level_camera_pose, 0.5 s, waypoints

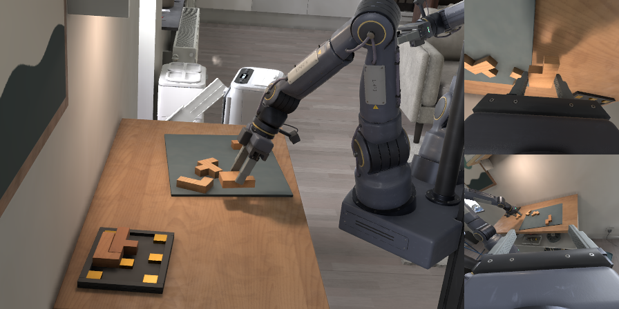R 521 465 2116, -87 27 -40, -33 28 90, 110. L 65 709 1583, -41 91 -8, 20 0 -98, 53. Base. Camera 1597, 3 38 92, 100 -7 0
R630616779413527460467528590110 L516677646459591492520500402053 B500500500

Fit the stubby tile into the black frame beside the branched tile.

L487677610458591497507500400041
